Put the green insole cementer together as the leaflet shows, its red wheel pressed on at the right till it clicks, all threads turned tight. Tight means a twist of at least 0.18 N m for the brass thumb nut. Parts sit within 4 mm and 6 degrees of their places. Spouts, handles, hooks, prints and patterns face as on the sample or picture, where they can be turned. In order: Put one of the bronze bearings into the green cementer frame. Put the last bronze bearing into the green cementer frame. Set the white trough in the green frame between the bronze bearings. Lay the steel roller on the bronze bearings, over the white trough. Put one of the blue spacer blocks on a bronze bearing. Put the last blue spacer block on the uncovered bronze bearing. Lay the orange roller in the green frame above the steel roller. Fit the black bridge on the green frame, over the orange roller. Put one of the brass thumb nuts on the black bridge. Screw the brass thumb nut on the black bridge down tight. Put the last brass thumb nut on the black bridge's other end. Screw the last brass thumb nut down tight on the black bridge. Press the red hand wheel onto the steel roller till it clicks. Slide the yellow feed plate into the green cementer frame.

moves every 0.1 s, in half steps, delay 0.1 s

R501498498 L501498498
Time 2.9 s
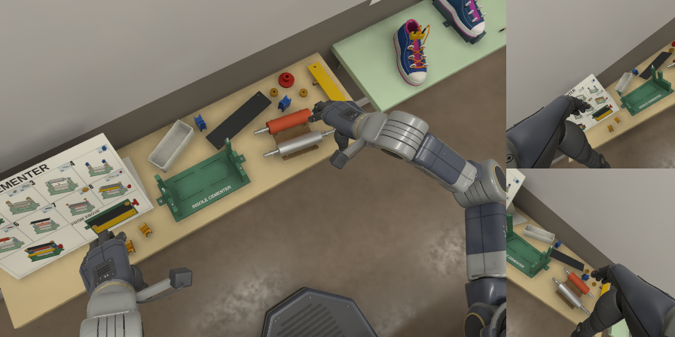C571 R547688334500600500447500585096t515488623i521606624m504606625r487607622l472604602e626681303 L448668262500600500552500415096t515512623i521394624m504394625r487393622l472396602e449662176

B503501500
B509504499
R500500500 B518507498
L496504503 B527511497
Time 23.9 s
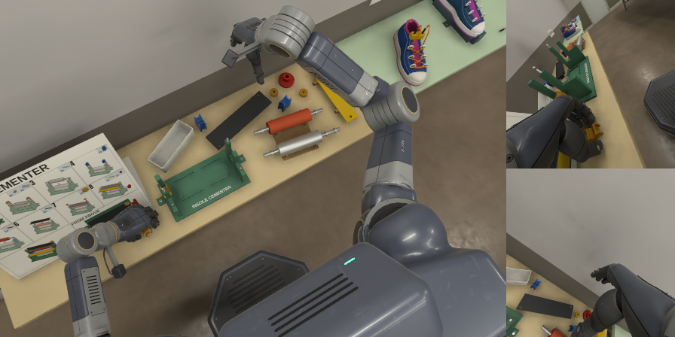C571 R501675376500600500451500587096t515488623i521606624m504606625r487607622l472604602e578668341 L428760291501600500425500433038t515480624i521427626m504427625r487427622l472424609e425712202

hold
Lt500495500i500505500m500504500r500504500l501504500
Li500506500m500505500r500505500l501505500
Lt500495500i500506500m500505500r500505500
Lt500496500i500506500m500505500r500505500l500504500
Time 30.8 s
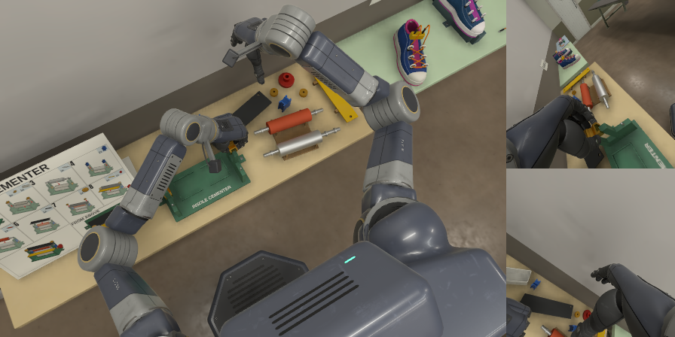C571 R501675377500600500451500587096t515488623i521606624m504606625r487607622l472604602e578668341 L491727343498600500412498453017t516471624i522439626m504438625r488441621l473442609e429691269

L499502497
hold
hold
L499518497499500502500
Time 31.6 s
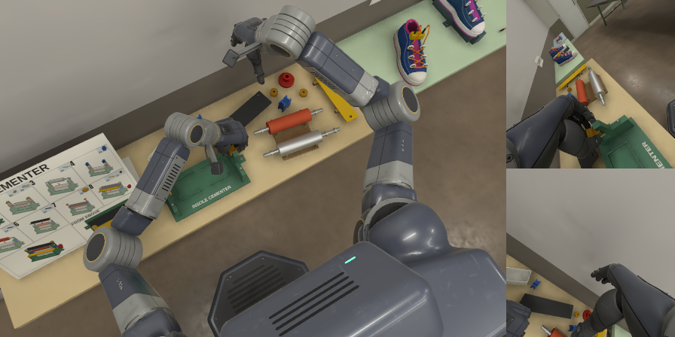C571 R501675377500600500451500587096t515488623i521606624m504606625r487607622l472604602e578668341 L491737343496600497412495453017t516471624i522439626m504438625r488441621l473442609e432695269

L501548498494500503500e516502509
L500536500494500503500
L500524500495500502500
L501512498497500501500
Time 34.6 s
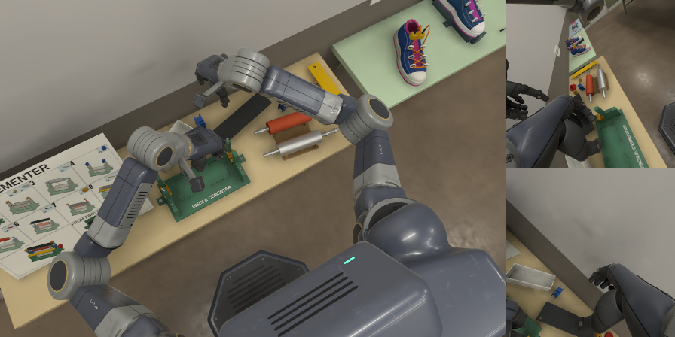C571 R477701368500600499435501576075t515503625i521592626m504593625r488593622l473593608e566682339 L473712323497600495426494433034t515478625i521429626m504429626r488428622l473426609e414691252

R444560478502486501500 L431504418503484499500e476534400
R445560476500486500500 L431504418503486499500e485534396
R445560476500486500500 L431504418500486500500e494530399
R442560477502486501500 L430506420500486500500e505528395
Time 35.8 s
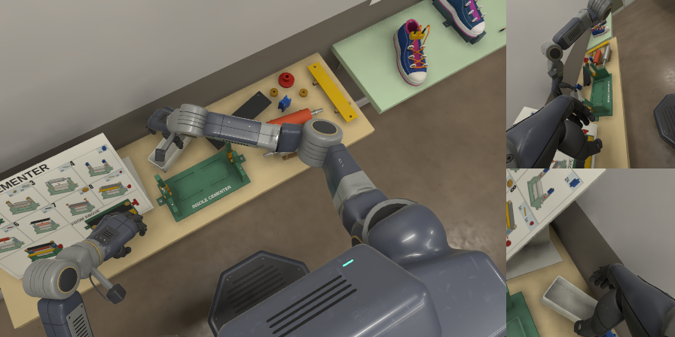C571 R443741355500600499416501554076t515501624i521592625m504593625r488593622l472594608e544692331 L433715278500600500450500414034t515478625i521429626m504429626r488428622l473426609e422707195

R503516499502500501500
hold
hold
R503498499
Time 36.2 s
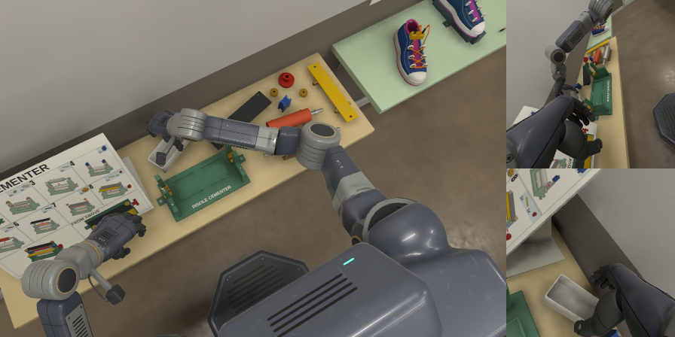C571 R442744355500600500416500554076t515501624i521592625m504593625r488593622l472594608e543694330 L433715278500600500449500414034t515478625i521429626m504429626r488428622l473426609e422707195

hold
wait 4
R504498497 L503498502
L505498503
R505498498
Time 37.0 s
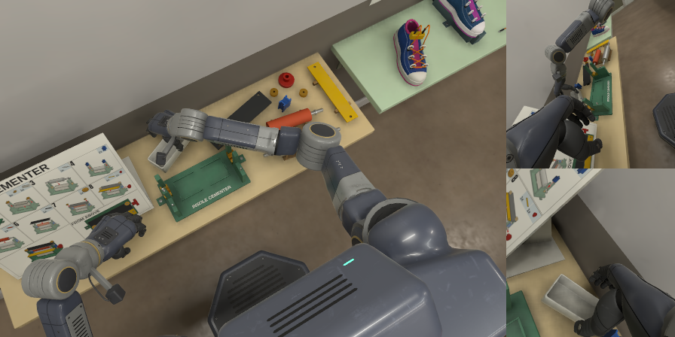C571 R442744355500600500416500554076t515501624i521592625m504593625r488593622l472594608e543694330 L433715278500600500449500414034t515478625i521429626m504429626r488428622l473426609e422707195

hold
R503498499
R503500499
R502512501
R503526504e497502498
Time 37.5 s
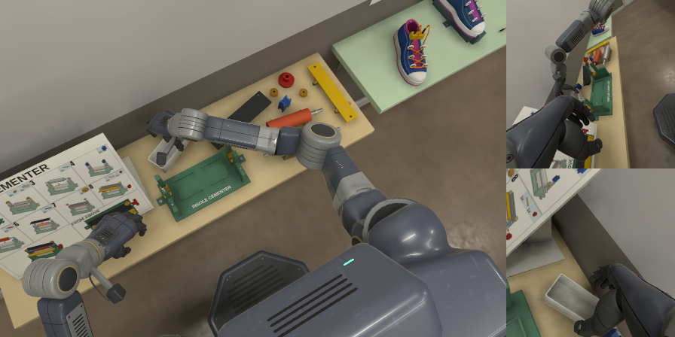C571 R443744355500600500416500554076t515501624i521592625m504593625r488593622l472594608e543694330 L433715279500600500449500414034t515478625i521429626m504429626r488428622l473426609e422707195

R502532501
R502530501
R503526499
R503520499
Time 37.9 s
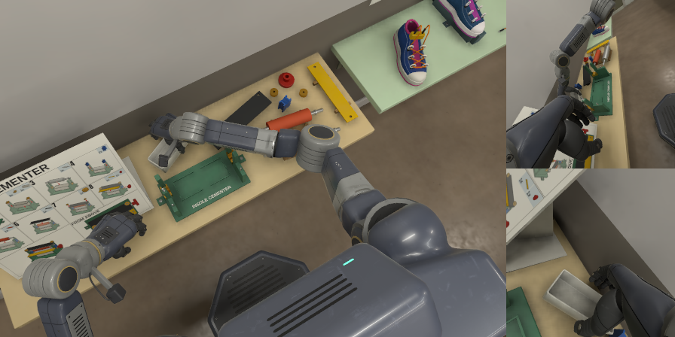C571 R443751356500600500416500554076t515501624i521592625m504593625r488593622l472594608e543696329 L433715279500600500449500414034t515478625i521429626m504429626r488428622l473426609e422707195

R503512499
hold
hold
Rt500505500i500495500m500496500r500496500l500496501
Rt500506500i500494500m500495500r500495500l500495502
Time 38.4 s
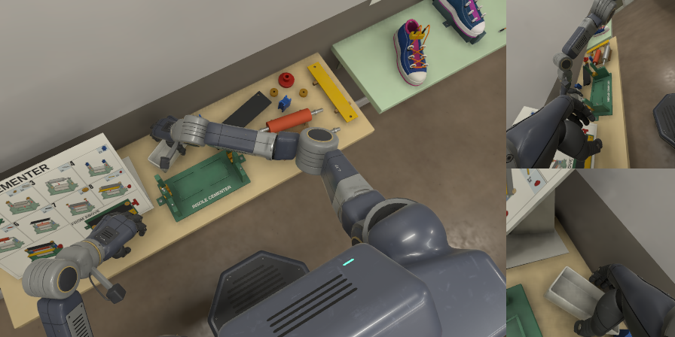C571 R443754356500600500416500554076t515502624i521592625m504593625r488593622l472594608e543697328 L433715279500600500449500414034t515478625i521429626m504429626r488428622l473426609e422707195

Ri500494500m500495500r500495500l500495501
Rt500505500i500494500m500495500r500495500l500497500
Rt500505500i500494500m500495500r500495500l500497500
Rt500505500i500494500m500495500r500495500l500496500
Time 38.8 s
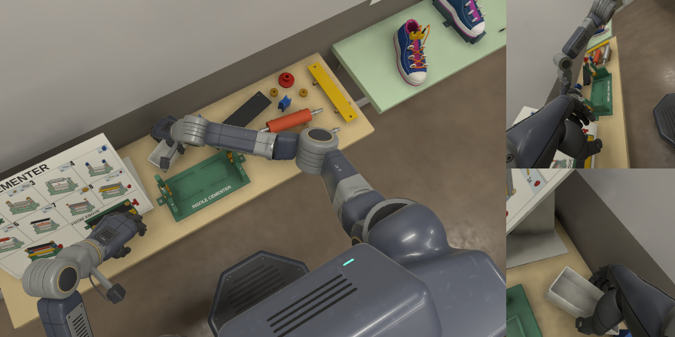C571 R443754356500600500416500554062t515508624i521584625m504586625r488586622l473586609e543697328 L433715279500600500449500414034t515478625i521429626m504429626r488428622l473426609e422707195

Rt500505500i500495500m500495500r500495500l500496500
Rt500499500i500500501m500495500r500495500l500496500
Ri500501500m500495500r500495500l500496500
Rt500504500i500498500m500500499r500495500
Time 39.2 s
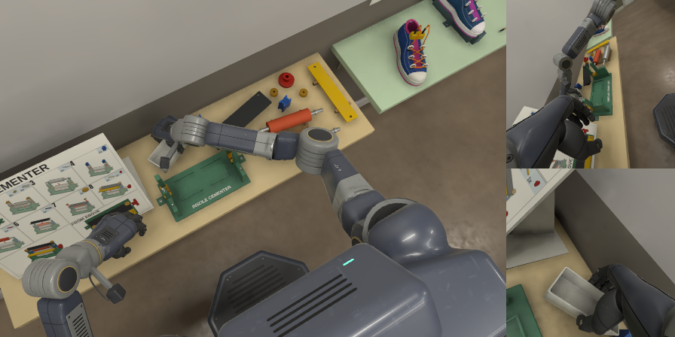C571 R443754356500600500416500554057t515509624i521582626m504581626r488581622l473581609e543697328 L433715279500600500449500414034t515478625i521429626m504429626r488428622l473426609e422707195

Rt500511500i500495500m500501500r500497500l500498500
Rt500516499i500493500m500500499r500499500
Rt500514499m500498500
Ri500493499m500496500l500499500
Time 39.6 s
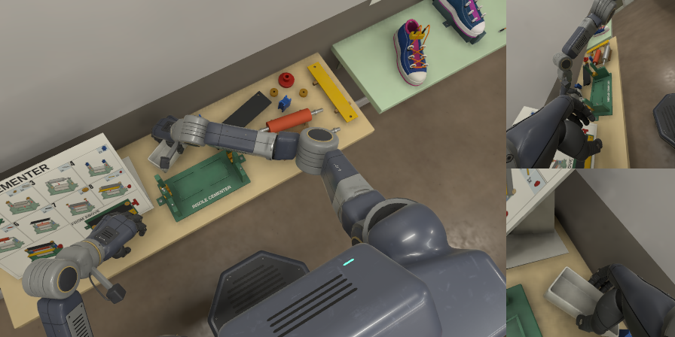C571 R443754356500600500416500554054t516511625i521581626m504581625r487580622l473578609e543697328 L433715279500600500449500414034t515478625i521429626m504429626r488428622l473426609e422707195

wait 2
R503474499m500497499
R504446497
R506418497500502500500e504472521
R510400490500504500500e505464523
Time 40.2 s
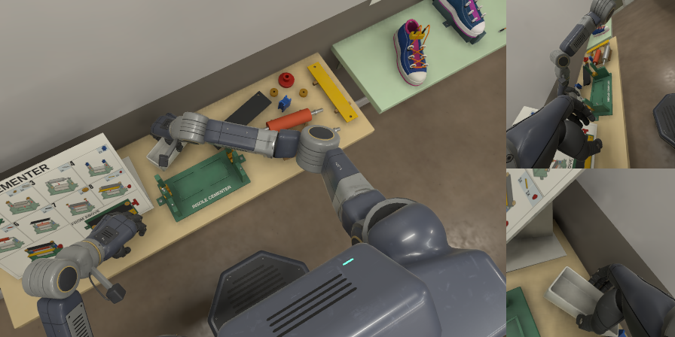C571 R443746356500600500416500554054t516511625i521580626m504581625r487580622l473578609e544694331 L433715279500600500449500414034t515478625i521429626m504429626r488428622l473426609e422707195

R516394484500508500500e508464523
R524396477498514499500e507468520
R532400467498518499500e506472517
R539410458500522500500e507476513
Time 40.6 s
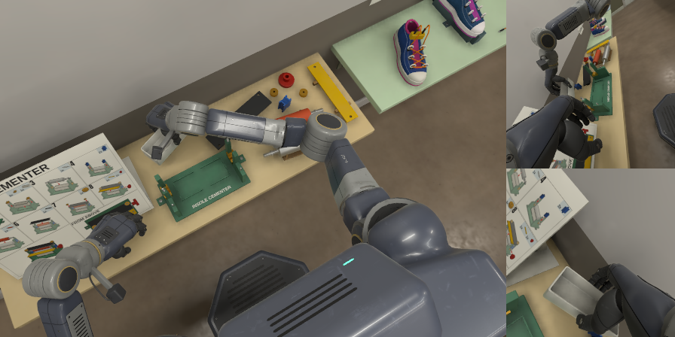C571 R447723352500600500421500561054t516511625i521580626m504581625r487580622l473578609e546687335 L433715279500600500449500414034t515478625i521429626m504429626r488428622l473426609e422707195

R551438446500528500500t499512499e508488507
R559472439500534500500e510506499
R560516437498534499500e511528488
R553556442498532499500e513544480
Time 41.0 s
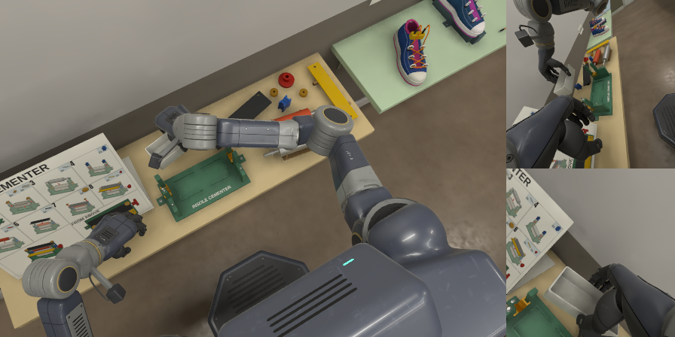C571 R456712341499600500434499575055t515511625i521580626m504581625r487580622l473578609e548686336 L433715278500600500449500414034t515478625i521429626m504429626r488428622l473426609e422707195

R539584458499524497500e519552474 L503500499
R527598472499516497500e523552471
R517602482500508500500e523546471
R509598491500504500500e522540473
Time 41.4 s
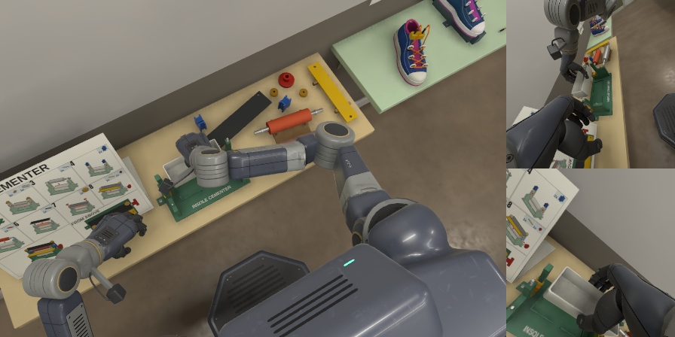C571 R465729332500600500449500586054t515511625i521580625m504581625r487580622l473578609e552697330 L433715278500600500449500414034t515478625i521429626m504429626r488428622l473426609e422707195

R505578496e514530478
R502554497e508518486
R503526499
R503506499
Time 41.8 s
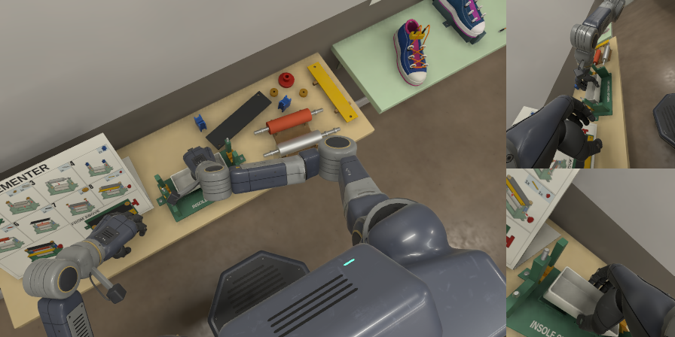C571 R466747331500600500451500587054t515511625i521580625m504581625r487580622l473578609e556704325 L433715278500600500449500414034t515478625i521429626m504429626r488428622l473426609e422707195

hold
hold
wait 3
R503500499
R502504501501498498500
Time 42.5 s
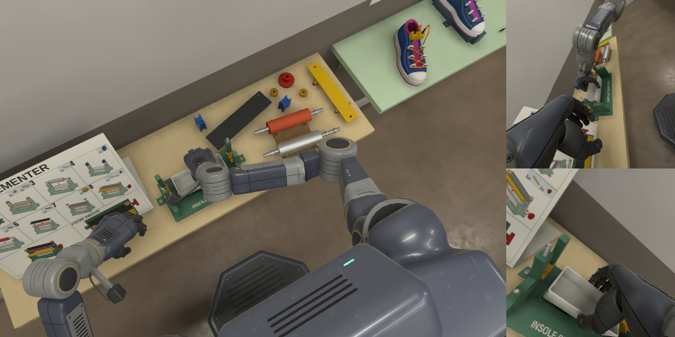C571 R466748331500600500450500587054t515511625i521580625m504581625r487580622l473578609e556704325 L433715278500600500449500414034t515478625i521429626m504429626r488428622l473426609e422707195

R502508501501496498500
R503508499
R503508499
R503508499
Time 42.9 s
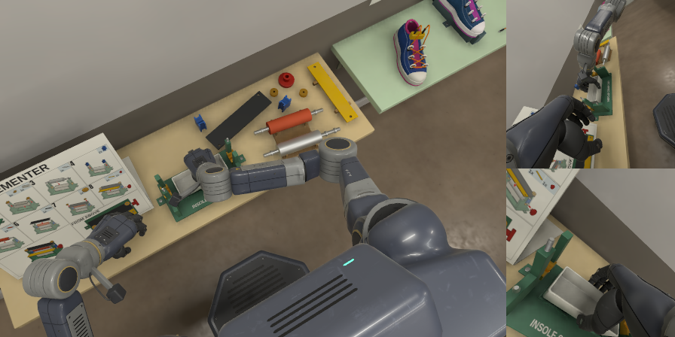C571 R466750331501600500449500586054t515511625i521580625m504581625r487580622l473578609e556704325 L433715278500600500449500414034t515478625i521429626m504429626r488428622l473426609e422707195

R503508499
R503508499
hold
R501502498
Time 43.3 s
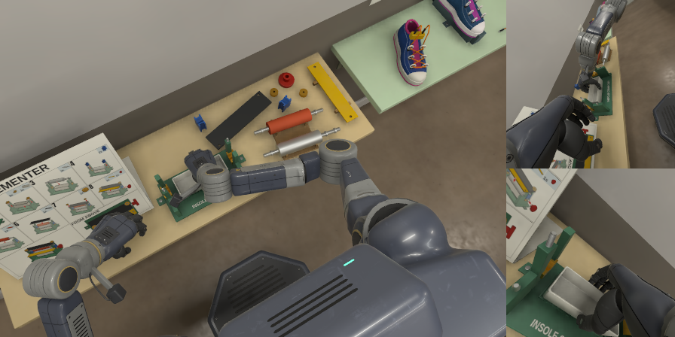C571 R466751331501600500449500586054t515511625i521580625m504581625r487580622l473578609e557705325 L433715278500600500449500414034t515478625i521429626m504429626r488428622l473426609e422707195

Rt499506500i500497500m500499500r500499500
Rt501500500i500500501m500500501r500500501
R503500499t500499500i500502500m500502500r500502500l500502500
Rt500498500i500503500m500503500r500503500l500503500
Rt500497500i500504500m500504500r500504499l500505500
Rt500494500i500507500m500507500r500508500l500510500
Rt500495500r500507500
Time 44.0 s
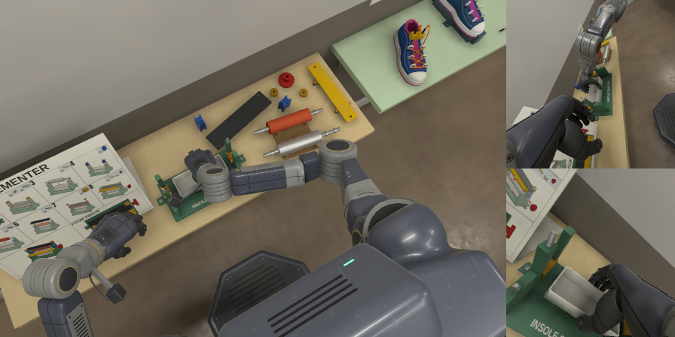C571 R466752331501600500449500586064t515507625i521586626m504586625r487586622l472585610e557705325 L433715279500600500449500414034t515478625i521429626m504429626r488428622l473426609e422707195

Rt500497500
Rl500503499
hold
hold
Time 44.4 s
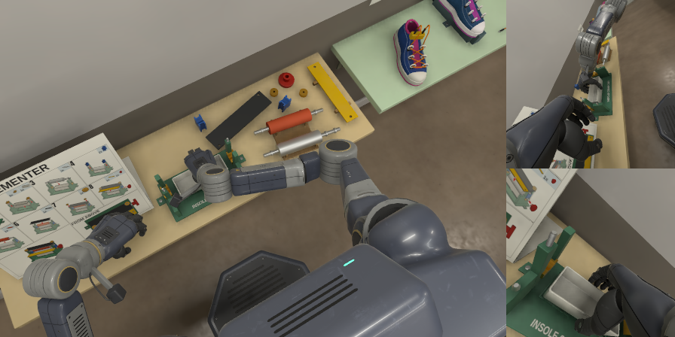C571 R466751331501600500449500586071t515504625i521589626m504589625r487590622l472591609e557705325 L433715278500600500449500414034t515478625i521429626m504429626r488428622l473426609e422707195

hold
R501476498t500504500i500497500m500495500r500496499l500495501
R503448499
R504424500t500504500i500497500m500495500r500495500l500496500
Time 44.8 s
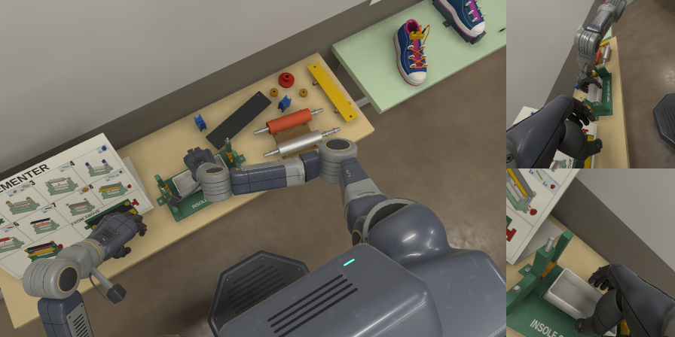C571 R466748331501600500449500586067t515505625i521588626m504587625r487588622l472588609e556705325 L433715278500600500449500414034t515478625i521429626m504429626r488428622l473426609e422707195

R508408502t500504500i500497500e487466527
R521404512i500499500m500499500e498462529
R538412521500502500500t500507500i500497500m500498500e517468523
R561438534500504500500t500501500i500500499m500499500e547482515
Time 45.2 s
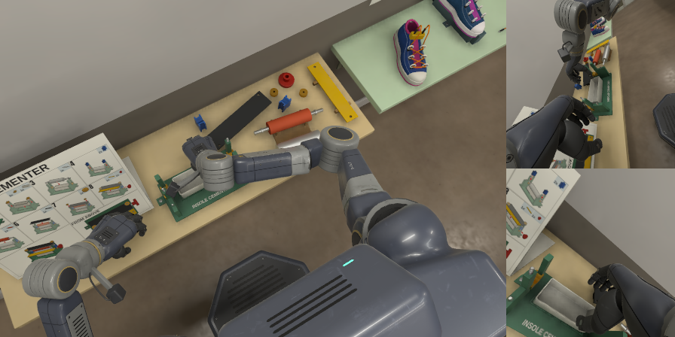C571 R470726334501600500450500586058t515511625i521585626m504583625r487584622l472586609e557697331 L433715278500600500449500414034t515478625i521429626m504429626r488428622l473426609e422707195

R580464545500504500500t500505500i500497500m500498500e573496504
R589486549500504500500t500498500i500499500m500501500e589506492
R593504547500504500500i500499500e594512479
R595512543500504500500i500501500e595514468
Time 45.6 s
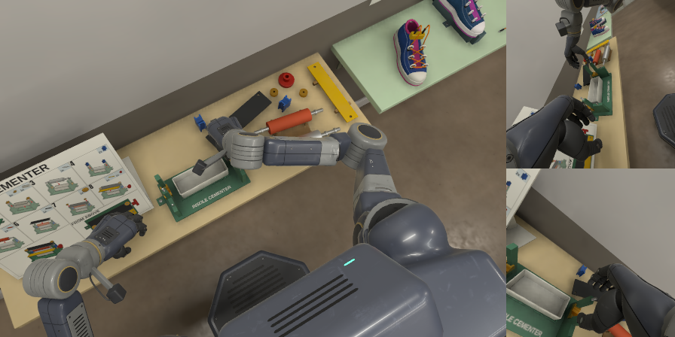C571 R489722344500600501452500588056t515512625i521583625m504583625r487584622l472586609e575697329 L434715279500600500449500414034t515478625i521429626m504429626r488428622l473426609e422707195

R595518539500506500500e592516457
R593522533500506500500e588516448
R594526529500506500500e584514439
R597532524500508500500e580512430
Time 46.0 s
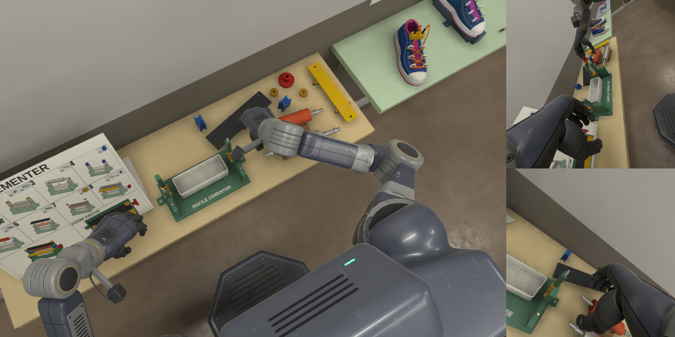C571 R510727352500600500456500590058t515511625i521583625m504583625r487584622l472586609e596701318 L434715279500600500449500414034t515478625i521429626m504429626r488428622l473426609e422707195

R596536521500508500500e574510424
R595538518500508500500e565508420
R594540516500508500500e558502420
R586542513500508500500
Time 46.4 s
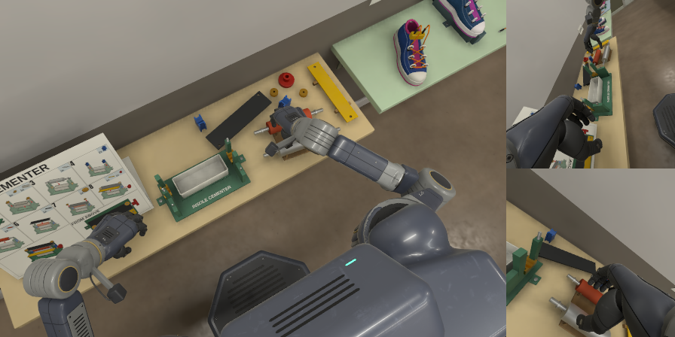C571 R531736357500600500462500592058t515511625i521584625m504583625r487584622l472586609e611703299 L434715279500600500449500414034t515478625i521429626m504429626r488428622l473426609e422707195

R574546511500506500500
R546544507
R519538503
R503522499
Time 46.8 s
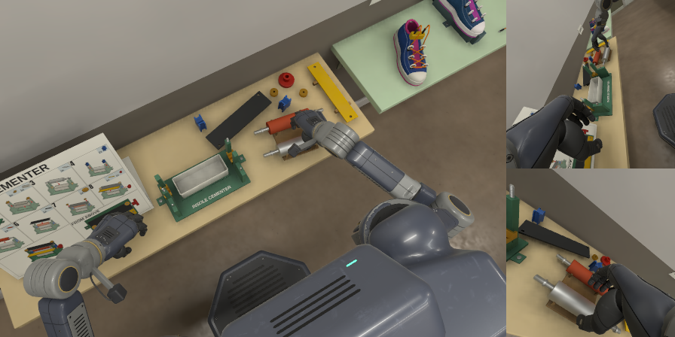C571 R542745358500600500464500593058t515511625i521584625m504583625r487584622l472586609e616703289 L434715279500600500449500414034t515478625i521429626m504429626r488428622l473426609e422707195

hold
R501500498
hold
hold
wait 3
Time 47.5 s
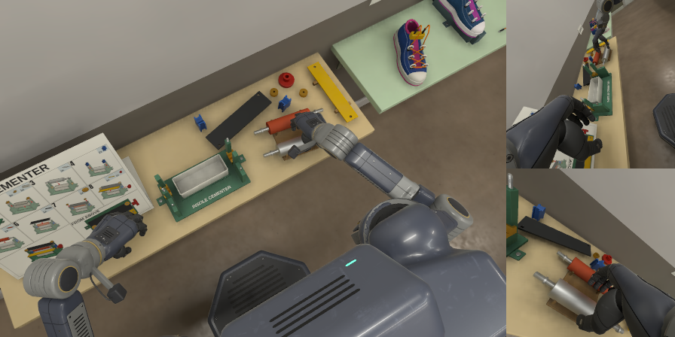C571 R541746359500600500464500593058t515511625i521584625m504583625r487584622l472586609e615704288 L434715279500600500449500414034t515478625i521429626m504429626r488428622l473426609e422707195

hold
R499498497
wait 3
R501514498500502500500
R501530498
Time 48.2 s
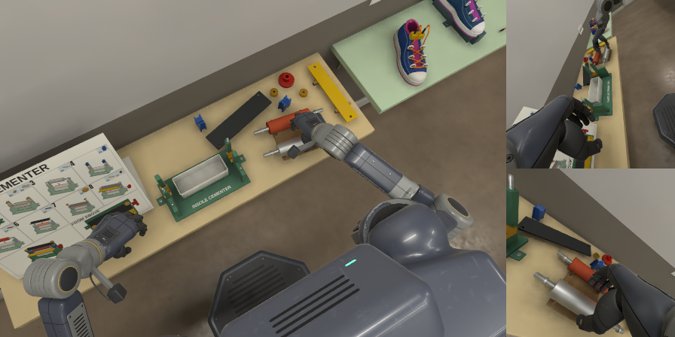C571 R541747358500600500464500593058t515511625i521584625m504583625r487584622l472586609e615704288 L434715279500600500449500414034t515478625i521429626m504429626r488428622l473426609e422707195

R501534498
R501530498
R501526498
R501522498
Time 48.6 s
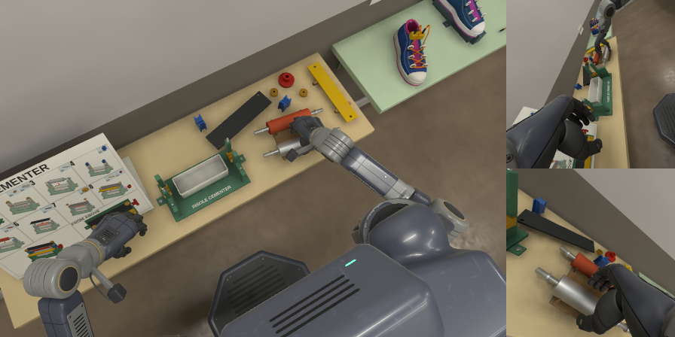C571 R541754358500600500465500594058t515511625i521584625m504583625r487584622l472586609e614707286 L434715279500600500449500414034t515478625i521429626m504429626r488428622l473426609e422707195

R499512497
hold
hold
Rt500504500i500496500m500496500r500496500l500495500
